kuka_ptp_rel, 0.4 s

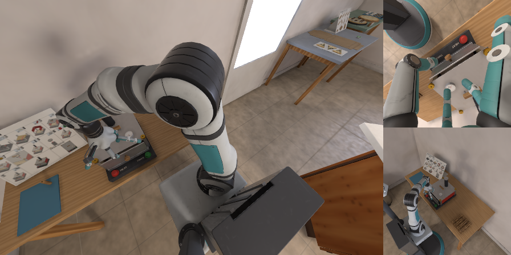R joints -42 11 111 0 56 40, 414 324 287, 3 3 -100, 100 4 3, 70, tips 0 -44 146, 113 -37 129, 25 34 147, -25 35 147, -113 -37 129. Torso joints 710. Base. Camera 1 150 844, 48 -30 -83, -53 -85 0

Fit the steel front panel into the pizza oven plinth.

PTP_REL {A1 -0.04, A2 -0.08, A3 0.08, A4 0.00, A5 0.00, A6 0.04}
GRIP(104.3)
SET_thumb({thumb_x 0.0, thumb_y -13.4, thumb_z 0.1})
SET_middle({middle_x 8.1, middle_y 11.4, middle_z 0.1})
SET_ring({ring_x -8.1, ring_y 11.4, ring_z 0.1})
